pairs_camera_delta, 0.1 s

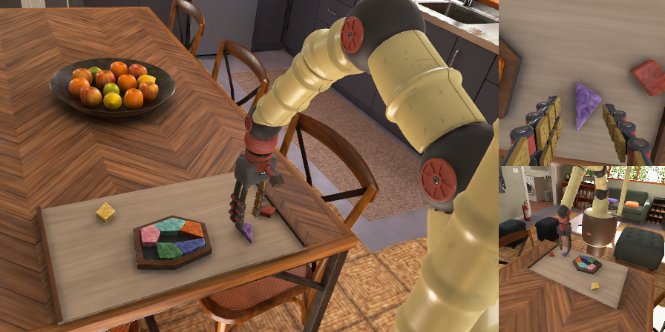R -6 124 1143, -14 80 58, 78 -27 57, 50. Camera 842, 13 -80 -58

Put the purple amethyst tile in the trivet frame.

position x=+7 y=+1 z=+6 rotation rx=+0.1 ry=+1.8 rz=+1.2
